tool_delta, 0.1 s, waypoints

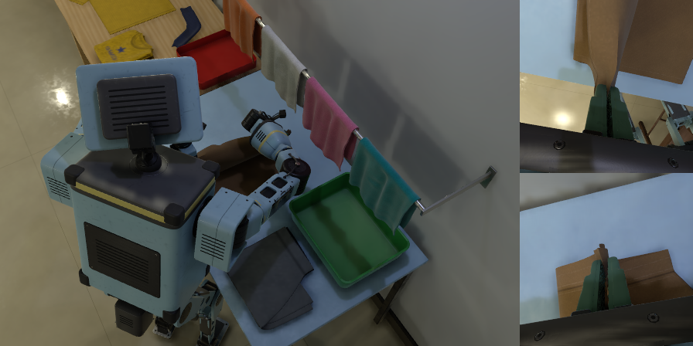R 86 1624 1248, 55 77 32, 51 -1 -86, 6. L -266 1519 1040, 0 100 -1, 51 -1 -86, 2. Base. Camera 1730, 0 84 55, 100 1 0

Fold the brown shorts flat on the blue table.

R500499501500500500501 L500499500500500500498 B495493500
